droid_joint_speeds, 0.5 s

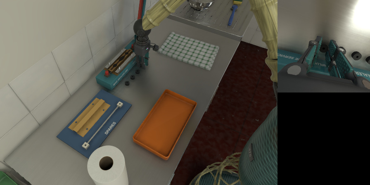R joints 146 27 -5 104 -30 -41 21, 697 -461 31, -1 0 -100, 32 95 0, 21. Torso joints 607. Base. Camera 520 365 832, 15 -60 -78, -97 -23 -1

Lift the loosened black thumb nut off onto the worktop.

[-0.02, 0.00, 0.00, 0.00, 0.00, 0.01, 0.00, 0.88, -0.001, 0.000, 0.000, 0.000]
